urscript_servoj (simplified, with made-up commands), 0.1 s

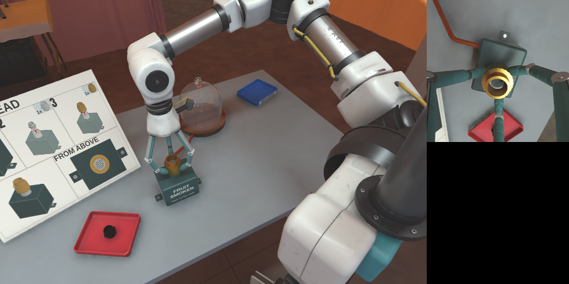R joints 117 19 -111 99 -68 75 105, 443 45 119, 0 0 -100, -85 53 0, 38, tips 0 -27 197, 23 11 199, -20 14 199. Torso joints 366. Base. Camera 3 272 688, 53 -46 -71, -68 -73 -4
servoj([2.0435, 0.3266, -1.9405, 1.7293, -1.1791, 1.3057, 1.8272])
rq_move(199)
set_thumb([0.000, -0.027, 0.197])
set_index([0.023, 0.011, 0.199])
set_middle([-0.020, 0.014, 0.199])
set_torso([0.366])
set_base([0.000, 0.000, 0.0000])

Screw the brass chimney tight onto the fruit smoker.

servoj([2.0693, 0.3214, -1.9713, 1.7359, -1.1635, 1.2830, 2.0477])
rq_move(191)
set_thumb([0.000, 0.015, 0.181])
set_index([-0.033, -0.013, 0.168])
set_middle([0.026, -0.023, 0.169])
set_base([0.000, 0.000, 0.0001])
